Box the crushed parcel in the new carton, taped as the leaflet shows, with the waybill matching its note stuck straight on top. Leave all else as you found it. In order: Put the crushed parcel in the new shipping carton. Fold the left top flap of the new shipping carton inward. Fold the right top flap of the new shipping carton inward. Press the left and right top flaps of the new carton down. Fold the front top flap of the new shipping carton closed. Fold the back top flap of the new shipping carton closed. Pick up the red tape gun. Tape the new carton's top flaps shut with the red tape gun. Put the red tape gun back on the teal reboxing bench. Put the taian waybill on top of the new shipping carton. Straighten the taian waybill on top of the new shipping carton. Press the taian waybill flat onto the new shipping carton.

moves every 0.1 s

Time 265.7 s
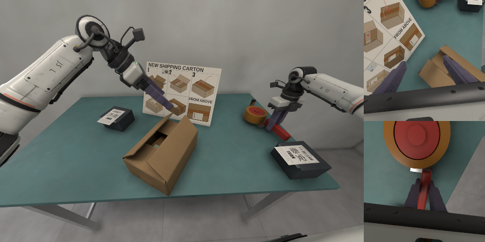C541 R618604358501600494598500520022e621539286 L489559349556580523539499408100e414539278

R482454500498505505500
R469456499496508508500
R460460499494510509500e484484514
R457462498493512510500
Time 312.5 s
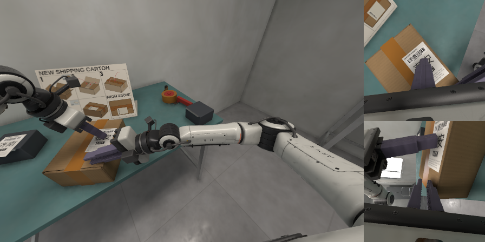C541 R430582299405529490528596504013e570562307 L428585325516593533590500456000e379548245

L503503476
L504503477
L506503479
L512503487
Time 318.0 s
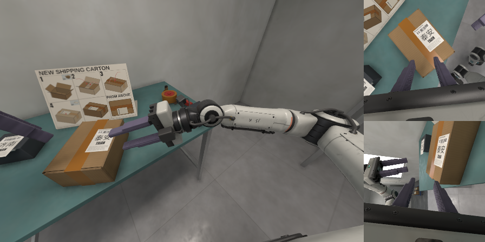C541 R457565304405529490529596503050e596552303 L410558303516593532590500457050e371537226

done
